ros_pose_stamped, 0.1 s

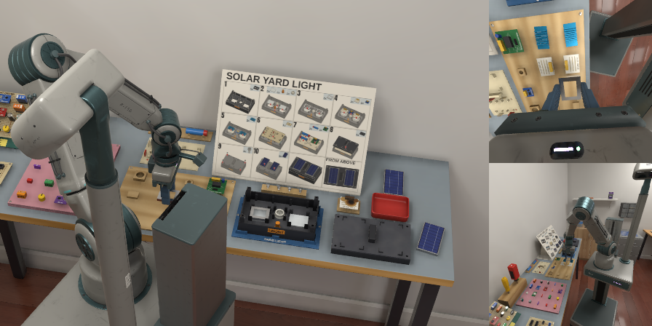R 110 -303 99, 1 0 -100, -29 96 0, 39. Base. Camera -643 791 1453, 32 -65 -69, -88 -47 3
pose: {position: {x: 0.1098, y: -0.3027, z: 0.0989}, orientation: {x: -0.149, y: 0.989, z: 0.001, w: 0.003}}
gripper: {position: 0.0392}
base: {forward: 0.0000, left: 0.0000, turn_left: 0.000}

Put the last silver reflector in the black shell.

pose: {position: {x: 0.0607, y: -0.3277, z: 0.0996}, orientation: {x: -0.150, y: 0.989, z: 0.001, w: 0.003}}
gripper: {position: 0.0342}
base: {forward: 0.0000, left: 0.0000, turn_left: -0.001}
